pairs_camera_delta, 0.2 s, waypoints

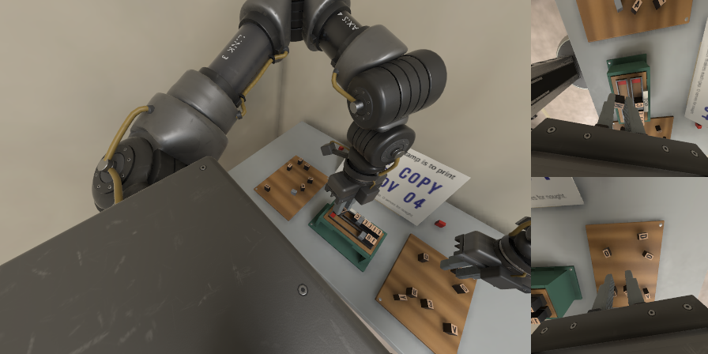R 435 212 407, -1 59 81, 82 47 -33, 21. L 193 76 445, 3 68 73, 93 -29 23, 17. Base. Camera 550, 0 -59 -81

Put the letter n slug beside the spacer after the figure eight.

R: position x=+35 y=+31 z=+2 rotation rx=-0.5 ry=+14.2 rz=+19.3 | L: position x=+29 y=+22 z=-13 rotation rx=+0.0 ry=-8.2 rz=-12.0 grip=-17 | base forward=+0 left=+0 turn_left=+0.0
